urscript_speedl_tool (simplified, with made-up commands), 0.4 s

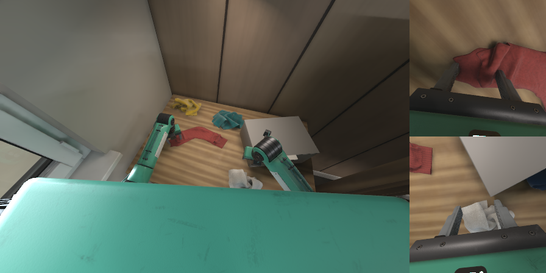R 229 632 263, 5 97 23, 97 1 -24, 60. L -197 772 455, 4 100 2, 92 -5 40, 71. Base. Head 3 58. Camera 1592, 0 85 53, 100 0 0

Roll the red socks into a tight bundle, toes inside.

right: speedl(in_tool([-0.055, 0.050, -0.015, 0.01, 0.04, -0.11]), a=5)
right: rq_move(115)
left: speedl(in_tool([-0.001, 0.001, 0.010, 0.00, 0.00, 0.00]), a=5)
left: rq_move(91)
set_base([0.000, 0.000, 0.000])
set_head([0.00, 0.00])
